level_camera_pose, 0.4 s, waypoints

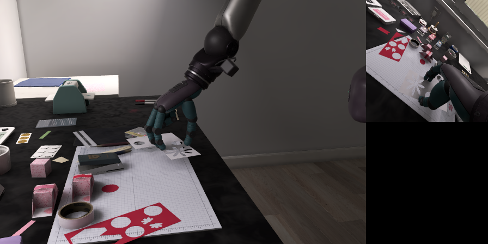R -22 268 713, -1 100 -3, -95 -2 -32, 47, tips 14 15 124, 23 75 125, 6 78 125, -10 42 56, -22 42 51. Camera 344, 0 30 95, 100 0 0
R495567428499600497405498468047t500500500i500500500m500500500r500500500l500500500

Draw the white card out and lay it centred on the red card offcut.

R492566407499600497401498488032t501507499i499495499m500498499r500499501
